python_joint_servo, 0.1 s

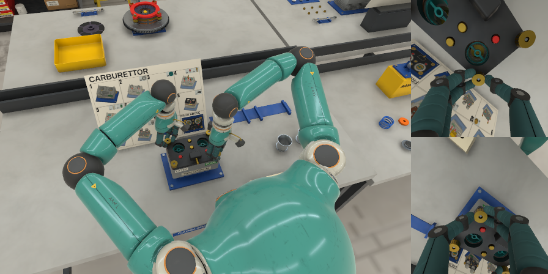R joints 119 64 -77 133 -75 84 165, 340 -106 131, 0 0 -100, -35 94 0, 14, tips 0 -17 145, 12 15 147, -12 15 146. L joints 110 39 -65 94 -87 99 -167, 481 10 132, 0 1 -100, -41 91 0, 14, tips 0 17 146, 12 -15 146, -12 -14 147. Torso joints 414. Base. Camera -35 287 932, 45 -40 -80, -60 -80 6
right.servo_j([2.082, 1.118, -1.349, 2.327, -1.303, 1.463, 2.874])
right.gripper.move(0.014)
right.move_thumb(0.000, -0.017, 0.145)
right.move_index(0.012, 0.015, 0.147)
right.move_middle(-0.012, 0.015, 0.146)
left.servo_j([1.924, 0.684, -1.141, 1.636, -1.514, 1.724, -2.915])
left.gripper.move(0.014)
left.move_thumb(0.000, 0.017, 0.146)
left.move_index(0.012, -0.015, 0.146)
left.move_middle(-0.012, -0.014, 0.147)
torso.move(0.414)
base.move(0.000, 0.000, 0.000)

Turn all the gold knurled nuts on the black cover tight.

right.servo_j([2.077, 1.116, -1.346, 2.326, -1.306, 1.466, 2.734])
right.gripper.move(0.018)
right.move_thumb(0.000, -0.019, 0.145)
right.move_index(0.012, 0.018, 0.147)
right.move_middle(-0.012, 0.017, 0.146)
left.servo_j([1.934, 0.688, -1.158, 1.637, -1.503, 1.711, -2.773])
left.gripper.move(0.018)
left.move_thumb(0.000, 0.019, 0.146)
left.move_index(0.012, -0.017, 0.146)
left.move_middle(-0.012, -0.017, 0.147)
